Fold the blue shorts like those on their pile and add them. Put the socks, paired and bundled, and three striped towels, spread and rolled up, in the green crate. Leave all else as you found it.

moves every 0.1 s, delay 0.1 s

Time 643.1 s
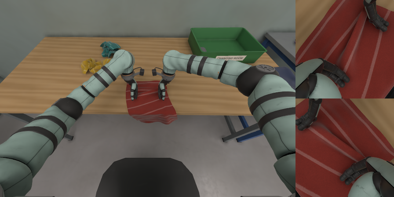C557 R517625335499568427487572568039t512515604i518564606m503570606e578560305 L480624335501569427487428432036t513485605i518436606m503436605e428588295 E500548

R497480502516500501500m500493500 L502483503517501499500
R498485500516500500500m500491499 L501487500516500499500
R499490497516500500500 L500491497516500500500
R500494495516500500500 L500494495516500501500e495513489
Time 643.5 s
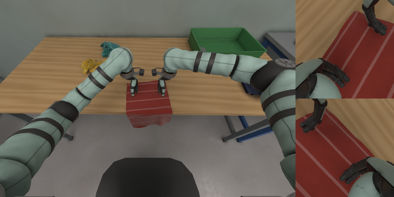C557 R517619338499584446486553584038t512515604i518564606m503567606e584555304 L481618338502585447486448416036t513485605i518436606m503436605e424590294 E500548

R501495493516500499500 L500496493516499501500e496515487
R500495490516501499500m500499500 L500496490515499500500
R500496487516501500500 L500496487515499500500
R500497485516501500500 L500497485516499501500
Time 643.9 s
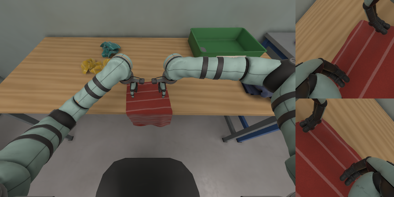C557 R517617336499595469487531594037t512515604i518564606m503564605e589553302 L481617336501595469487470406036t513485605i518436606m503436605e420596288 E500548

R500498486513501499500 L500498486514500501500
R500499488509500499500 L500499488510500500500
R500499493505500500500 L499499493505500500500
R500499497502500500500 L500499497
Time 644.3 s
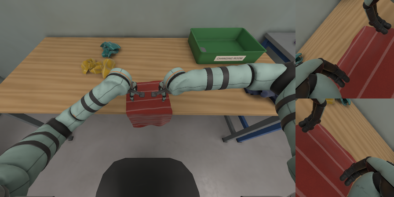C557 R517616331500599489488511599036t512515604i518564606m503564605e592554301 L481616331501599490488490401036t513485605i518436606m503436605e417601282 E500548

L501499499500500500500
hold
hold
hold
